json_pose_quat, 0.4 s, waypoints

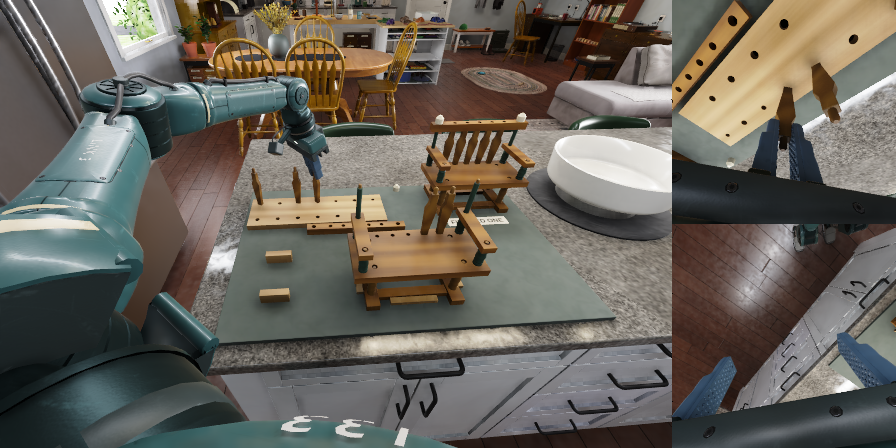R 337 -333 407, 0 0 -100, 0 100 0, 110. L 587 468 121, 25 -6 -97, 25 97 0, 13. Base. Head 36 41. Camera 98 49 501, 61 44 -65, 59 -81 0
{"right": {"position": [0.337, -0.333, 0.407], "rotation": [0.000, 0.000, 1.000, 0.001], "gripper": 0.110}, "left": {"position": [0.587, 0.468, 0.121], "rotation": [0.127, 0.126, 0.984, -0.016], "gripper": 0.013}, "base": [0.000, 0.000, 0.000], "head": [0.626, 0.714]}

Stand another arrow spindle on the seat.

{"left": {"position": [0.587, 0.468, 0.133], "gripper": 0.000}}
